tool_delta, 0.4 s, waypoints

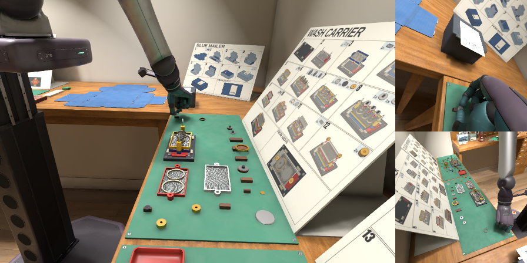R -73 290 833, 0 100 0, 41 0 91, 1, tips 18 35 106, 18 57 108, 6 43 69, -10 41 61, -21 40 55. Base. Camera 1186, 1 39 92, 100 -3 0

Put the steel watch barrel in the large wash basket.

R498496484500500500499t501503498i500497498m500501499r500501499l500500500 B500500500
